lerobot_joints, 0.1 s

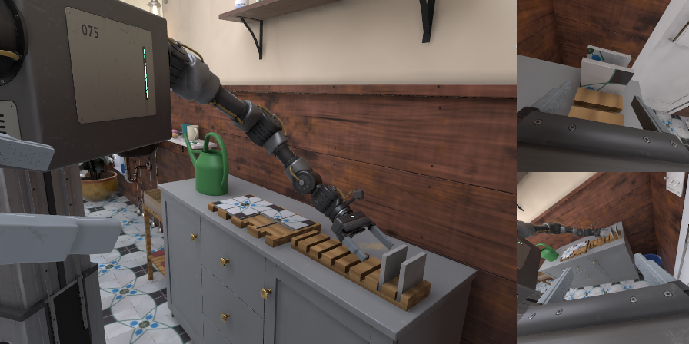R joints -28 63 52 132 -62 38 -97, 344 -348 435, 35 87 -34, 86 -44 -26, 110. L joints 46 50 -91 69 11 14 -112, 632 348 89, 71 -55 -45, -61 -79 0, 110. Torso joints 925. Base. Camera 536 -524 505, -26 94 -24, 96 27 2
{"right_j1.pos": -27.6, "right_j2.pos": 62.5, "right_j3.pos": 52.3, "right_j4.pos": 131.9, "right_j5.pos": -61.6, "right_j6.pos": 38.0, "right_j7.pos": -96.9, "right_grip.pos": 100, "left_j1.pos": 46.1, "left_j2.pos": 50.3, "left_j3.pos": -91.3, "left_j4.pos": 69.2, "left_j5.pos": 11.3, "left_j6.pos": 14.4, "left_j7.pos": -112.4, "left_grip.pos": 100, "t1.pos": 925.1, "forward.pos": 0.0, "left.pos": 0.0, "turn_left.pos": 0.0}

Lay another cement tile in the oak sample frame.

{"right_j1.pos": -27.7, "right_j2.pos": 62.5, "right_j3.pos": 52.3, "right_j4.pos": 131.9, "right_j5.pos": -61.6, "right_j6.pos": 38.0, "right_j7.pos": -97.0, "right_grip.pos": 100, "left_j1.pos": 42.6, "left_j2.pos": 47.2, "left_j3.pos": -89.4, "left_j4.pos": 63.9, "left_j5.pos": 16.4, "left_j6.pos": 17.9, "left_j7.pos": -112.4, "left_grip.pos": 100, "t1.pos": 925.2, "forward.pos": 0.0, "left.pos": 0.0, "turn_left.pos": 0.0}
